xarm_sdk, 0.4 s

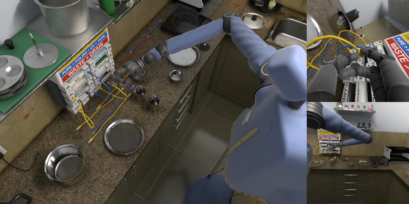R 868 -241 275, 58 78 -23, 49 -11 87, 0, tips 0 -7 169, 15 15 177, -15 -26 119. Base. Camera 367 595 1502, 16 -53 -83, -95 -30 0
arm.set_servo_cartesian([868.5, -240.7, 274.5, 104.7, -26.3, 136.5])
arm.set_gripper_position(0)
arm.move_thumb(0.0, -7.4, 169.1)
arm.move_index(15.2, 15.0, 177.2)
arm.move_middle(-15.2, -25.7, 119.1)
base.move(0.0, 0.0, 0.0)

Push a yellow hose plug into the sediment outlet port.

arm.set_servo_cartesian([942.7, -246.8, 268.5, 101.1, -32.1, 136.3])
arm.move_thumb(0.0, 8.8, 158.3)
arm.move_index(15.2, -5.1, 169.4)
arm.move_middle(-15.2, -26.0, 119.3)
